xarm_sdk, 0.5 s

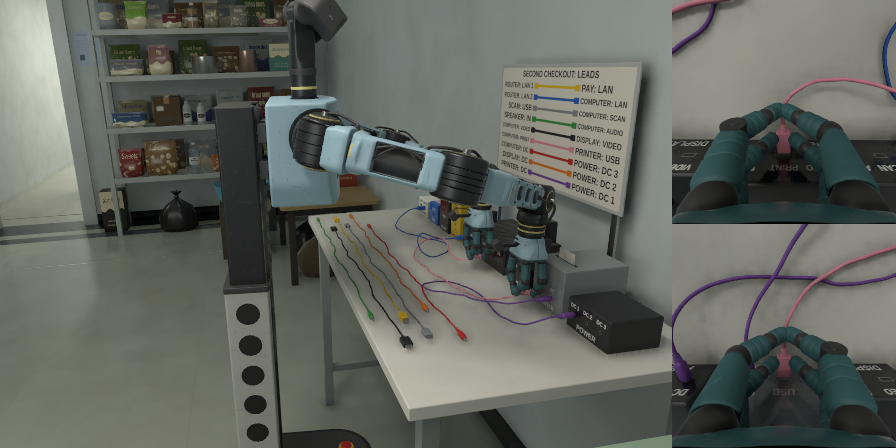R 541 -167 45, -5 -1 -100, -10 99 0, 0, tips 19 -2 130, 19 7 132, -19 13 131, -19 -13 131. L 516 88 45, -5 -1 -100, -9 100 0, 0, tips 18 2 131, 19 -7 132, -19 -13 130, -19 13 130. Base. Camera 16 -1264 560, 8 95 -29, 100 -9 -3
right.set_servo_cartesian([540.7, -166.6, 44.9, -179.8, -3.0, -174.3])
right.set_gripper_position(0)
right.move_thumb(18.9, -2.0, 130.5)
right.move_index(18.6, 6.7, 132.3)
right.move_middle(-18.6, 13.0, 130.7)
right.move_ring(-18.6, -13.0, 130.5)
left.set_servo_cartesian([515.7, 87.6, 44.9, -179.9, -2.9, -174.6])
left.set_gripper_position(0)
left.move_thumb(18.4, 2.2, 130.6)
left.move_index(18.6, -6.6, 131.8)
left.move_middle(-18.6, -13.3, 130.3)
left.move_ring(-18.6, 12.7, 130.2)
base.move(0.0, 0.0, 0.0)

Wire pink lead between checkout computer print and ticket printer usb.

right.set_servo_cartesian([557.3, -165.2, 46.7, -179.8, -2.8, -174.3])
right.set_gripper_position(4)
right.move_thumb(18.8, 28.1, 107.2)
right.move_index(18.6, -38.6, 91.2)
right.move_middle(-18.6, -30.1, 95.8)
right.move_ring(-18.6, 29.8, 96.7)
left.set_servo_cartesian([531.4, 89.5, 46.2, -179.9, -2.8, -174.6])
left.move_thumb(18.2, -28.0, 107.3)
left.move_index(18.6, 37.3, 91.9)
left.move_middle(-18.6, 28.7, 97.4)
left.move_ring(-18.6, -29.1, 97.5)
base.move(-0.1, 0.0, 0.0)
